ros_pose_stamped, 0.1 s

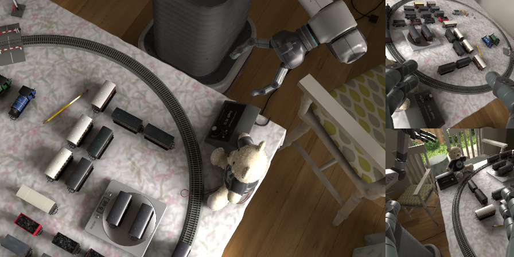R 543 -188 356, 12 94 -32, 95 -20 -23, 126, tips 0 -75 146, 12 74 147, -12 74 147. L 546 378 340, 67 -51 -54, -47 -85 23, 87, tips 0 56 146, 12 -49 147, -12 -49 147. Camera 1125 483 1336, -35 -14 -92, -50 86 6
right_pose: {position: {x: 0.5434, y: -0.1876, z: 0.3558}, orientation: {x: -0.669, y: -0.459, z: -0.389, w: 0.437}}
right_gripper: {position: 0.1261}
right_thumb: {thumb_x: 0.0000, thumb_y: -0.0749, thumb_z: 0.1456}
right_index: {index_x: 0.0115, index_y: 0.0736, index_z: 0.1467}
right_middle: {middle_x: -0.0115, middle_y: 0.0736, middle_z: 0.1467}
left_pose: {position: {x: 0.5456, y: 0.3781, z: 0.3396}, orientation: {x: 0.861, y: -0.163, z: 0.430, w: 0.216}}
left_gripper: {position: 0.0875}
left_thumb: {thumb_x: 0.0000, thumb_y: 0.0560, thumb_z: 0.1460}
left_index: {index_x: 0.0115, index_y: -0.0486, index_z: 0.1468}
left_middle: {middle_x: -0.0115, middle_y: -0.0486, middle_z: 0.1468}

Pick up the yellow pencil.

right_pose: {position: {x: 0.5402, y: -0.2042, z: 0.3563}, orientation: {x: -0.669, y: -0.460, z: -0.388, w: 0.437}}
left_pose: {position: {x: 0.5610, y: 0.3344, z: 0.3217}, orientation: {x: 0.881, y: -0.165, z: 0.399, w: 0.195}}
left_gripper: {position: 0.0702}
left_thumb: {thumb_x: 0.0000, thumb_y: 0.0478, thumb_z: 0.1459}
left_index: {index_x: 0.0115, index_y: -0.0370, index_z: 0.1371}
left_middle: {middle_x: -0.0115, middle_y: -0.0370, middle_z: 0.1371}
